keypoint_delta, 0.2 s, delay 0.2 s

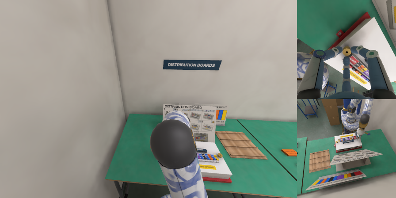R 174 616 384, -1 100 0, 98 1 22, 26, tips 0 -21 147, 18 11 147, -18 10 146. Base. Camera 721, 0 51 86, 100 0 0

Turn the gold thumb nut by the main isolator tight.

R500499500531501472472500528t500500500i501500500m500500500 B500500500
